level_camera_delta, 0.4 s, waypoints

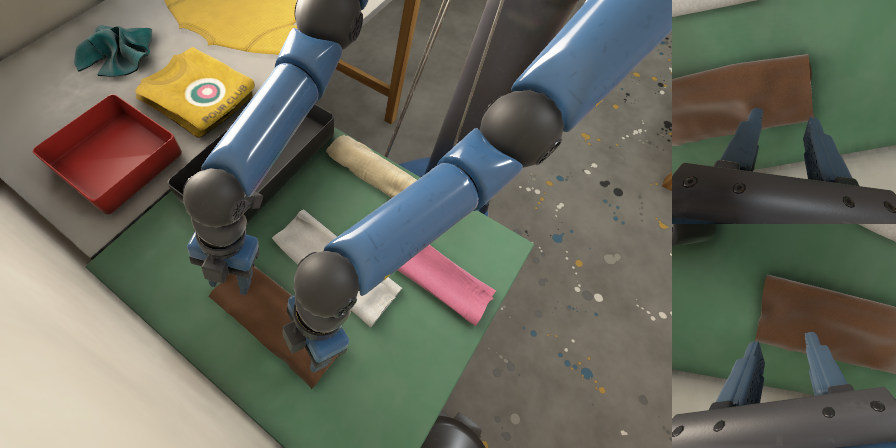R -179 644 228, -12 98 -15, 97 8 -23, 45. L -33 645 114, -12 98 -15, 49 -7 -87, 45. Base. Camera 1503, 1 88 47, 100 -1 0

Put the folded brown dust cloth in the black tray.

R513513508504548488503 L505512513512452499503 B500500500
